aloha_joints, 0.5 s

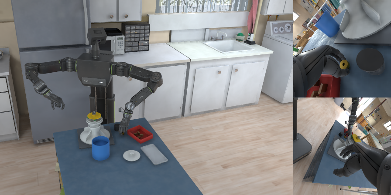R joints 97 48 -96 90 127 -70 -64, 505 -149 203, 0 0 -100, -17 98 0, 44, tips 13 11 105, 20 68 105, 6 68 105, -8 33 56, -18 33 50. L joints 87 76 -122 119 33 -35 61, 445 297 15, 0 0 -100, -97 24 0, 26, tips 13 -19 105, 20 -58 106, 6 -58 106, -8 -34 55, -18 -33 50. Torso joints 764. Base. Camera 2196 638 1202, -89 -9 -45, -12 99 4
[1.523, 1.326, -2.133, 2.086, 0.577, -0.606, 1.073, 0.32, 0.013, -0.019, 0.105, 0.020, -0.058, 0.106, 0.006, -0.058, 0.106, -0.008, -0.034, 0.055, -0.018, -0.033, 0.050, 1.684, 0.833, -1.684, 1.578, 2.219, -1.217, -1.120, 0.55, 0.013, 0.011, 0.105, 0.020, 0.068, 0.105, 0.006, 0.068, 0.105, -0.008, 0.033, 0.056, -0.018, 0.033, 0.050, 0.764, 0.000, 0.000, 0.000]

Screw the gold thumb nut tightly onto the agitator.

[1.596, 1.359, -2.117, 2.140, 0.687, -0.667, 0.990, 0.10, 0.014, -0.037, 0.100, 0.019, -0.049, 0.103, 0.005, -0.049, 0.102, -0.008, -0.034, 0.053, -0.018, -0.033, 0.048, 1.685, 0.834, -1.684, 1.580, 2.218, -1.217, -1.120, 0.54, 0.013, 0.011, 0.105, 0.020, 0.068, 0.105, 0.006, 0.068, 0.105, -0.008, 0.033, 0.056, -0.018, 0.033, 0.050, 0.764, 0.000, 0.000, 0.000]
